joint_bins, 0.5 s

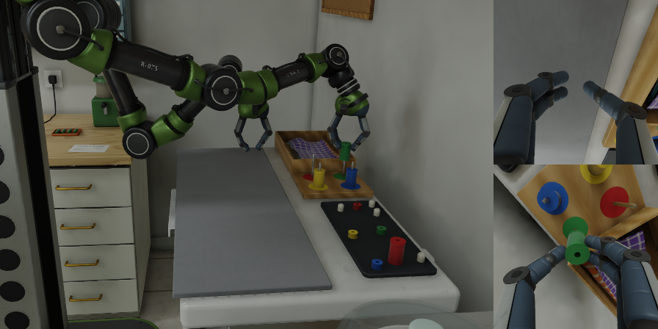R joints -22 62 42 -30 -80 -130, 779 1 117, -3 1 -100, -87 49 3, 21, tips 0 -19 145, 12 20 146, -12 18 146. L joints -15 14 123 -10 -97 -169, 530 122 80, 0 0 -100, 100 1 0, 19, tips 0 18 145, 12 -17 146, -12 -17 146. Torso joints 548. Base. Camera 342 -1245 513, 12 93 -34, 99 -12 2

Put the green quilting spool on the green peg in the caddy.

128 125 114 126 143 137 14 128 128 128 128 128 128 128 128 128 128 128 128 128 128 128 39 128 128 128 128 128 128 128 128 128 128 128 128 128
